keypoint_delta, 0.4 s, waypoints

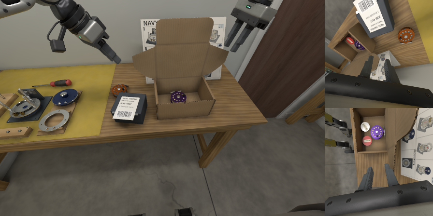R 241 202 462, -26 97 -4, -27 -3 96, 30. L -165 224 415, 41 88 23, -70 14 70, 30. Base. Head -6 49. Camera 456, 0 76 65, 100 0 0

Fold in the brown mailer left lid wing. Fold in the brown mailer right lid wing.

R525508546482494498498498502 L509509544537488493507496471 B500500500 E499500
